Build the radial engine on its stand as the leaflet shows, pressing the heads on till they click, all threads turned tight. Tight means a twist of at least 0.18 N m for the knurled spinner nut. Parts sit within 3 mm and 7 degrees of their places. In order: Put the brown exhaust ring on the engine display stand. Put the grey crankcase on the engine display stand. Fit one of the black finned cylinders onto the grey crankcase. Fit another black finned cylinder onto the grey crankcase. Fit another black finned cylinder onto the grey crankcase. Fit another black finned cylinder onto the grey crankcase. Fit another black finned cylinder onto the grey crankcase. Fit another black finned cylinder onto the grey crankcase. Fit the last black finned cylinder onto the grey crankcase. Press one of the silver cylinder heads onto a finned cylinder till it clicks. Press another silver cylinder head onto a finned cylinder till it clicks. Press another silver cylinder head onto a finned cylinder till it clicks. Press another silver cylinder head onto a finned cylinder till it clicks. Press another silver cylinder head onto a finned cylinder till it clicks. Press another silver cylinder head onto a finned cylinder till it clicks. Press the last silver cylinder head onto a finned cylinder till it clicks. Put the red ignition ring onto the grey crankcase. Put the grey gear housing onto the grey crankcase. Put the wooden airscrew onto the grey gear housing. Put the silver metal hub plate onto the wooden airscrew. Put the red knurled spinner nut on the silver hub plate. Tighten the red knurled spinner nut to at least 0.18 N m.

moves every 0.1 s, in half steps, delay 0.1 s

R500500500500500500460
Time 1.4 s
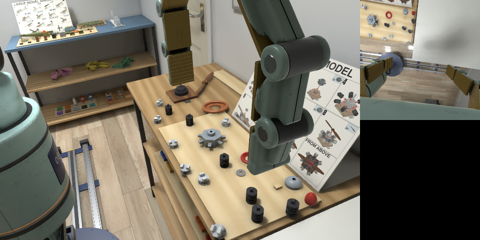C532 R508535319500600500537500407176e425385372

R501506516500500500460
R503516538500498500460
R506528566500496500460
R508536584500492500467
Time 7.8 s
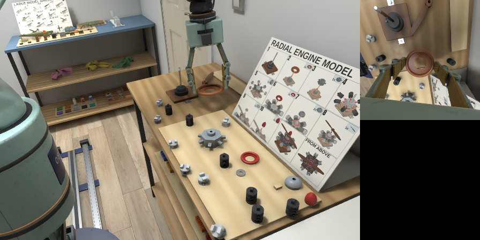C532 R516606496506600495600495508103e462417469

R435432567505490507500
R432440572505490507500
R430448572505490507500
R428464574505490507500
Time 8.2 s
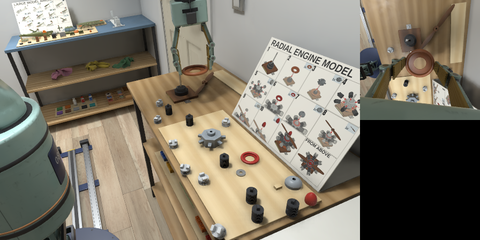C532 R502592510504600498599496515103e448408471

R432486570505492507500
R452520550505494505500
R478542522
R495536507
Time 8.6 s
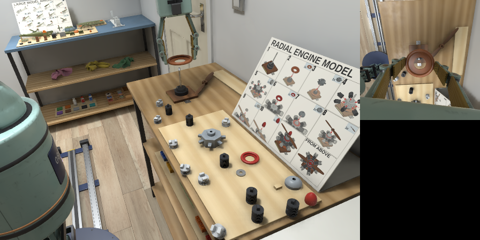C532 R490591522502600501598498521103e444409477

R498514502
hold
R500502500502500502500
hold
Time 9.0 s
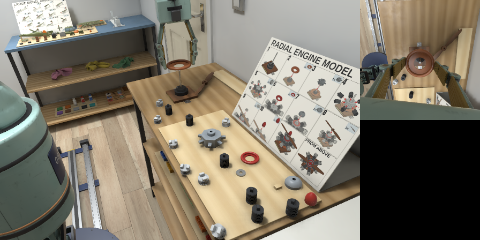C532 R490595523501600502598499521103e445410478

hold
R500518500
R502538500502500500500
R502558500
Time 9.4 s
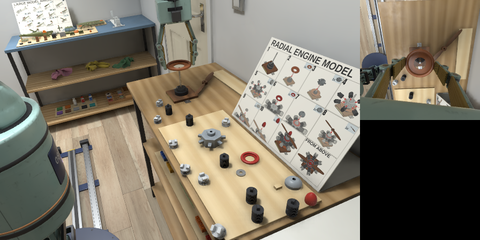C532 R490597523500600502598499521103e447412479

R500564498
R500568500
R500564500
R500552500
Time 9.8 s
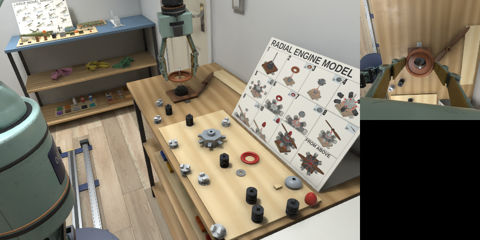C532 R490611523500600503598499521103e454421486

R500542498
R498530498
R500524500
R500518500
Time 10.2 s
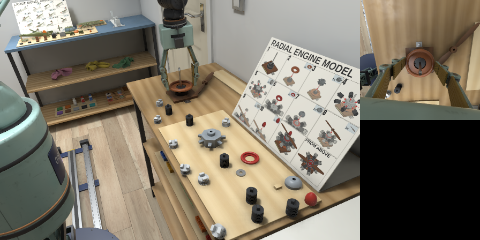C532 R490619523500600503598499521103e458426489

R500518500
hold
R500504500
R500502500
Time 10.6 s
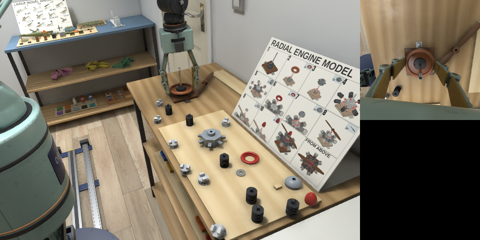C532 R490622523501600503598499521103e459428490

hold
R500502500500500500509
hold
hold
hold
